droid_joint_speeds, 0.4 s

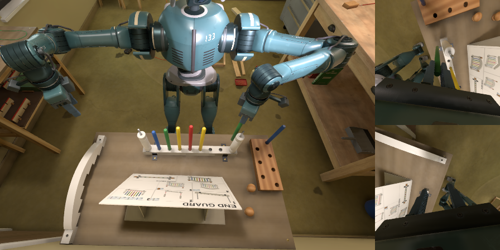R joints 111 76 -85 101 -79 114 -92, 387 -413 331, -1 0 -100, -87 -50 1, 48. L joints 112 53 -98 120 -74 93 -54, 378 200 262, 1 1 -100, 87 -50 0, 15. Torso joints 423. Base. Camera 726 -16 807, -50 0 -87, -2 100 1

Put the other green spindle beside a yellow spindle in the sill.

[0.00, 0.00, 0.00, 0.00, 0.00, 0.00, 0.00, 0.56, -0.06, -0.70, 0.01, -0.45, 0.04, -0.12, 0.23, 1.00, -0.001, 0.000, 0.000, 0.000]
